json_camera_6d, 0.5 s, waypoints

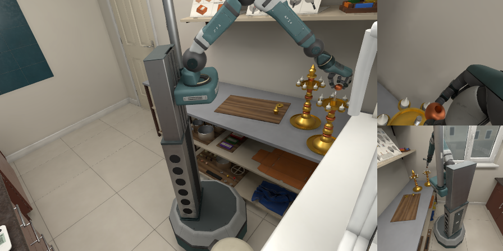R 679 -179 1026, 31 63 71, 83 19 -53, 14, tips 15 27 124, 15 67 125, 6 44 63. Base. Camera 865, -15 -83 -53
{"arm": {"position": [0.679, -0.179, 1.026], "rotation": [0.468, -0.752, 0.465, 0.828, 0.190, -0.527], "gripper": 0.014, "thumb": [0.015, 0.027, 0.124], "index": [0.015, 0.067, 0.125], "middle": [0.006, 0.044, 0.063]}, "base": [0.000, 0.000, 0.000]}

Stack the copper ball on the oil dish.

{"arm": {"position": [0.684, -0.183, 1.042], "rotation": [0.452, -0.757, 0.471, 0.837, 0.177, -0.518], "gripper": 0.000, "thumb": [0.015, 0.035, 0.122], "index": [0.016, 0.059, 0.123], "middle": [0.006, 0.044, 0.063]}, "base": [0.000, 0.000, 0.000]}
